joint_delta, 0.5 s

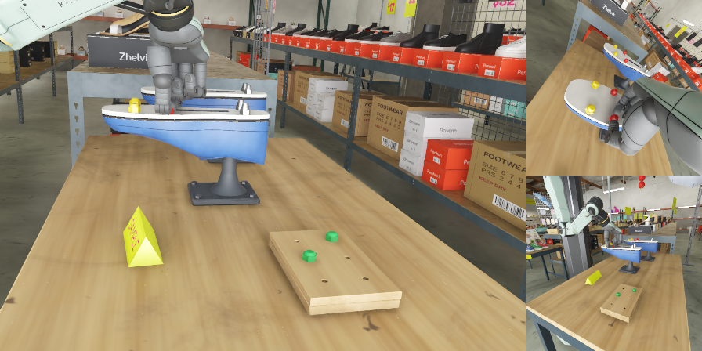R joints -54 6 109 39 -106 -70, 210 396 155, 0 0 -100, -75 67 0, 3, tips 22 40 128, 24 72 130, 8 52 90, -13 48 80. Torso joints 721. Base. Camera 932 64 297, -77 56 -29, 57 82 6

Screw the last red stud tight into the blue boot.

R498458548465570605497t502513493i503486493m500500495r500500495 B500500500
